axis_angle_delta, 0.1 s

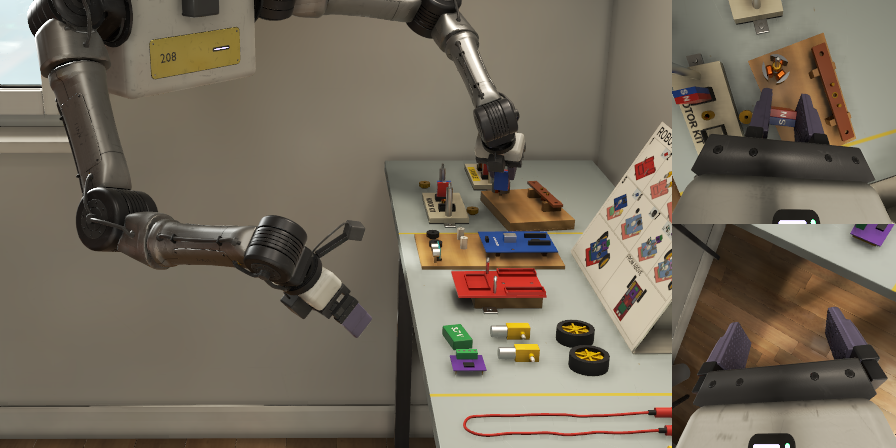R 596 -152 906, 6 66 -74, 99 -15 -5, 94. L 383 581 921, -25 59 -77, 92 39 0, 29. Base. Camera 1554 -1152 1557, -65 68 -35, 72 69 0

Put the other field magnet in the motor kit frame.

right position: 0.0 0.0 0.0
left position: 0.0 -0.1 0.2; rotation: 0.00 0.00 -1.00 1.9; gripper: 0.0
base: 0.0 0.0 0.0
